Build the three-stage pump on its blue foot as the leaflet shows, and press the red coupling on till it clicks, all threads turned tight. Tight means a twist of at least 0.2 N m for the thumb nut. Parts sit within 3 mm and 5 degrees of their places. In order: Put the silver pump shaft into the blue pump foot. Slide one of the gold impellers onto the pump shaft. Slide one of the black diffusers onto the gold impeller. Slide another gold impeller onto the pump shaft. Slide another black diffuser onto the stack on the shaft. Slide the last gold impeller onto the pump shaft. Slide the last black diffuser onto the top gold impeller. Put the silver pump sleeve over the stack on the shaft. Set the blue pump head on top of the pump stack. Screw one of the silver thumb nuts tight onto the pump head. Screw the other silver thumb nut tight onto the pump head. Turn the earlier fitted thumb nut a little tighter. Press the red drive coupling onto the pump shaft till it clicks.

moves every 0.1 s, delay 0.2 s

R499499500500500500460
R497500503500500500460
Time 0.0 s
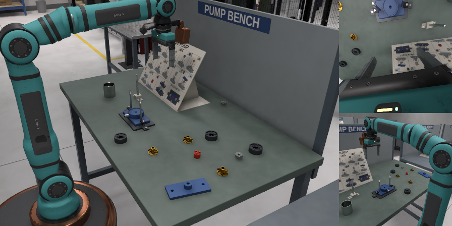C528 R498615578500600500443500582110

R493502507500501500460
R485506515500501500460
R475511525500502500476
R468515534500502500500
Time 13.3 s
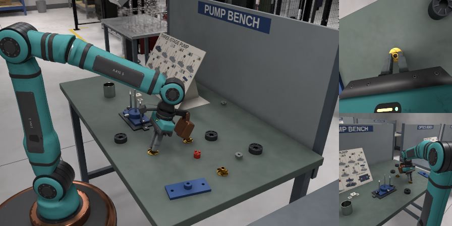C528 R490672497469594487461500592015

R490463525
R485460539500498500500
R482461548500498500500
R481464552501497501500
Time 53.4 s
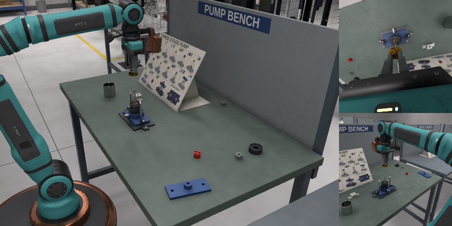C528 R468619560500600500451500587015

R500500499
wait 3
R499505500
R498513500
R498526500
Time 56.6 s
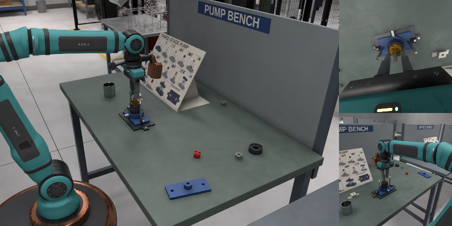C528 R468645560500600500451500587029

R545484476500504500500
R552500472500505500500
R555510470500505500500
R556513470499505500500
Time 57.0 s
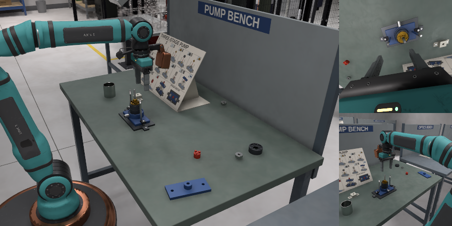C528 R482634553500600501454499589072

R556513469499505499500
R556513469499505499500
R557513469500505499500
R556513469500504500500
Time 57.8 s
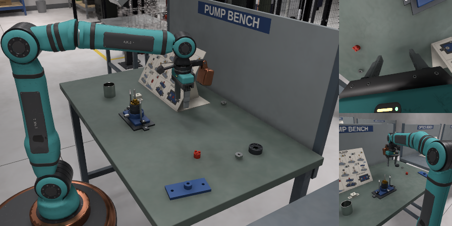C528 R520643534500600501464499593072

R556513470499505499500
R556513470499505499500
R555513471499504499500
R555513471500504500500
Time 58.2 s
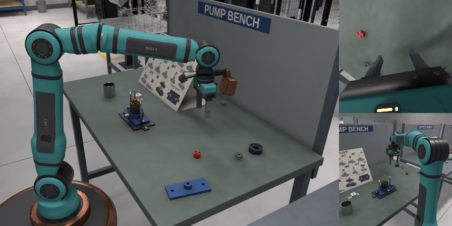C528 R540648523500600500470499596072

R555513471500504500500
R555512470500505499500
R555512471499505499500
R555512471499505499500
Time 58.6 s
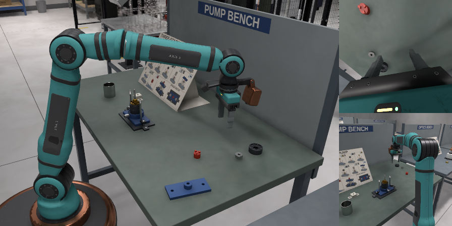C528 R562654511499600501476499597072

R552515473499504500500
R546517476500504499500
R530518483500503499500
R515517492
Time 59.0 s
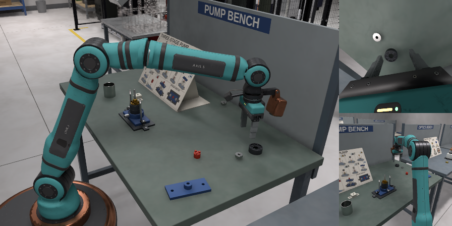C528 R579658503499600500481500598072

R504511498
hold
R499500500
hold
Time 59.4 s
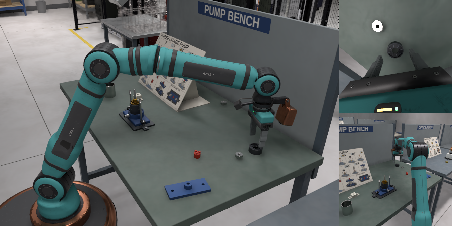C528 R586664500500600500483500599072

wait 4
R498498501
hold
hold
hold
R499503500
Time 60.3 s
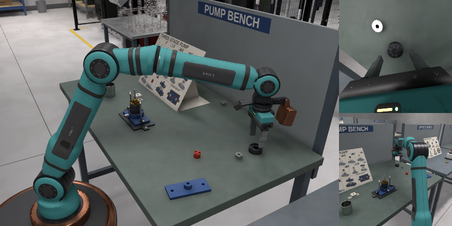C528 R586664500500600500483500599072

R499508500
R499515500
R499518500
R499518500
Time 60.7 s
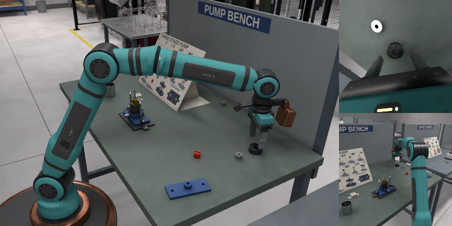C528 R586667500500600500483500599072

R499514500
R498508500
hold
hold
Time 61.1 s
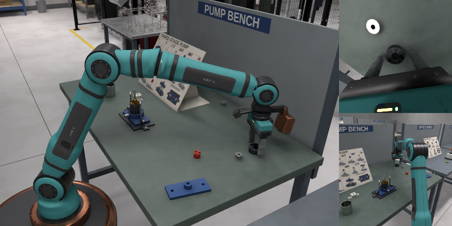C528 R586673500500600500483500599072

R499498500500500500460
R499499500500500500460
R499499500500500500460
R499499500500500500460
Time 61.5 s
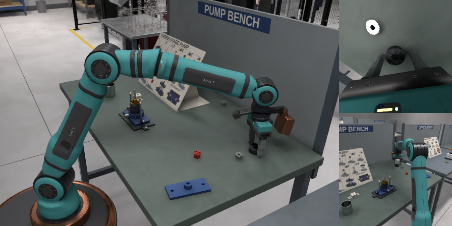C528 R585673500500600500483500599060

R499498500500500500490
R499498500500500500490
R499498500500500500490
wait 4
R499491500
R496483502
R485474507500501500500
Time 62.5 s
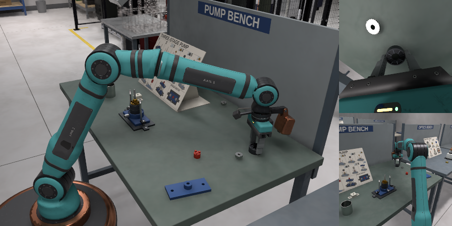C528 R586673499500600500483500599050

R471470515500502500500
R457471522500504499500
R448475527500504500500
R444480529500505500500
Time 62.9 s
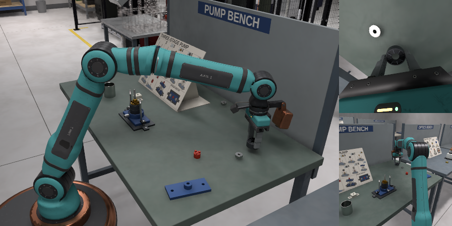C528 R582666501500600500484500599050

R443482529500505500500
R443482529500505500500
R443482529500505500500
R443482529501505501500
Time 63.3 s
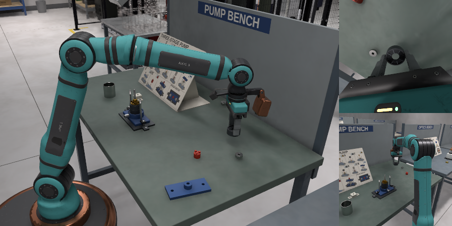C528 R563659511500600500490500599050

R442482530501505501500
R442481530500504501500
R442481530500504500500
R443481529500505500500
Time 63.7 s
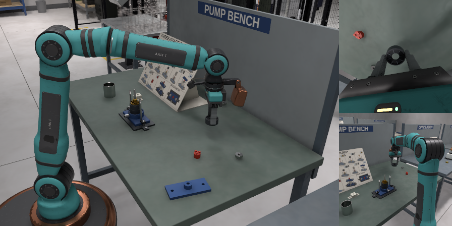C528 R543653521500600500496500600050

R443482529501505500500
R443482530501505500500
R442482530500505501500
R442481529500505501500
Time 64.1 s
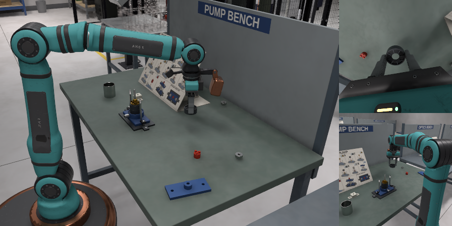C528 R521646533501600500503500600050

R443481529500504501500
R443481529501504500500
R443482529501505500500
R443482529501505500500
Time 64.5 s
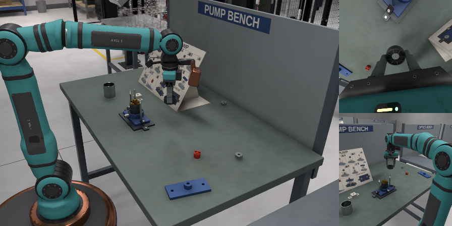C528 R503641542500600499508500600050

R443482529500505501500
R445483529500504501500
R449485527500504501500
R462494519501503500500
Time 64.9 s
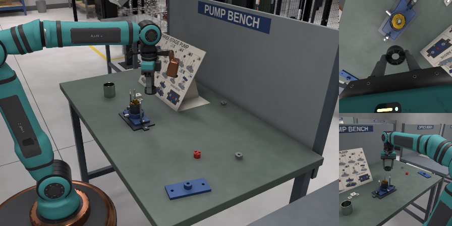C528 R483635552501600500514500599050

R477503511
R490506504
R497504502
hold
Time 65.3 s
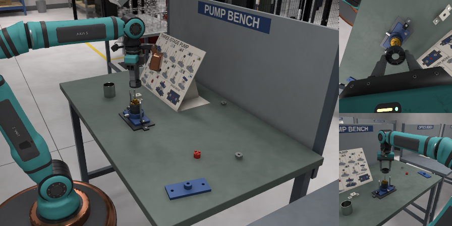C528 R469632560501600500517500598050

hold
hold
hold
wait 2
R500499499
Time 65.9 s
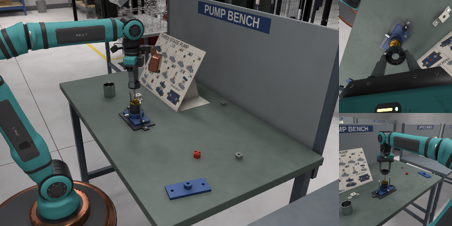C528 R468634560500600500517500598050

hold
hold
R499499499
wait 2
R499506499
R499514499
R499527499
R499535500
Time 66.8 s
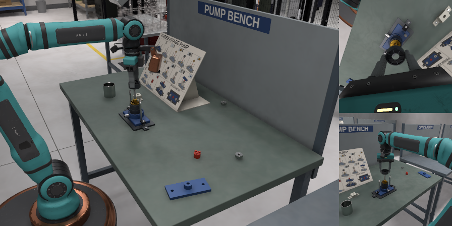C528 R468634560500600500517500598050

R499537500
R499532500
R499524499
R499517499
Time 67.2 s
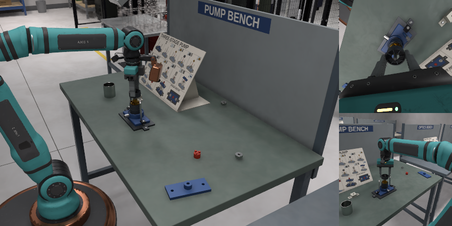C528 R468645560500600500517500598050

hold
R499503500
hold
hold
